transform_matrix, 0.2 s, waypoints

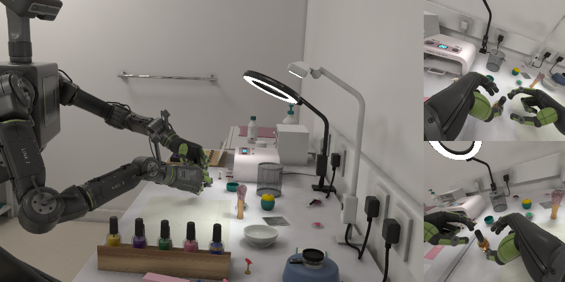R 543 -83 43, 25 78 -58, 97 -21 14, 43, tips 15 19 124, 24 77 125, 6 77 125, -10 40 66, -22 39 59. L 549 -16 72, 9 -81 -58, -99 -11 -1, 31, tips 15 -24 124, 23 -70 125, 6 -70 125, -10 -40 66, -22 -39 60. Base. Camera 419 -1368 455, 13 97 -21, 99 -13 3
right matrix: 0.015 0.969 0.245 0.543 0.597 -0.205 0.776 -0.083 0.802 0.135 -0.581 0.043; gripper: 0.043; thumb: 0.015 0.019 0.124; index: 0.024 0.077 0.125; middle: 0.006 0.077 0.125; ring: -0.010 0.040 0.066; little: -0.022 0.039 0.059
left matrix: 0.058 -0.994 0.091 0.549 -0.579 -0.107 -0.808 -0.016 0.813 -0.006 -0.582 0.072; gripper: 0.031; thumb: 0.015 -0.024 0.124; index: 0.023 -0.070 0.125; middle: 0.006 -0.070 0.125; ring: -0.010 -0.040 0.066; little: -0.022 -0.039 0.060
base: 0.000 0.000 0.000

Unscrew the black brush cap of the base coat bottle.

right matrix: 0.015 0.969 0.246 0.550 0.597 -0.206 0.775 -0.063 0.802 0.135 -0.582 0.030; gripper: 0.031; thumb: 0.016 0.031 0.122; index: 0.024 0.070 0.124; middle: 0.006 0.071 0.124; ring: -0.010 0.041 0.064; little: -0.022 0.039 0.057
left matrix: 0.059 -0.994 0.092 0.552 -0.579 -0.109 -0.808 -0.032 0.813 -0.005 -0.582 0.061; middle: 0.006 -0.070 0.126; little: -0.021 -0.039 0.060
